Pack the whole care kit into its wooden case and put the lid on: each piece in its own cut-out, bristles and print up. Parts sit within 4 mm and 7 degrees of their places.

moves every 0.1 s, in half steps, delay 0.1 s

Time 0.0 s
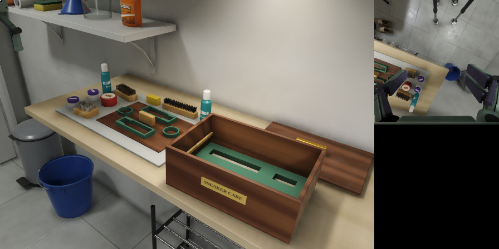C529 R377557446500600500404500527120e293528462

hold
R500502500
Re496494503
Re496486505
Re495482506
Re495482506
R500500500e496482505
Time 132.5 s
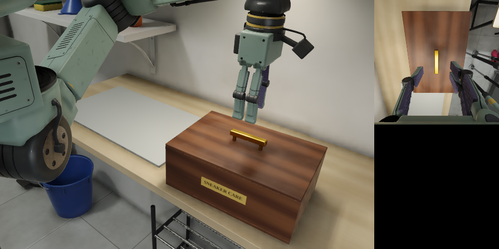C529 R533564383500600500444500417061e458526427

done
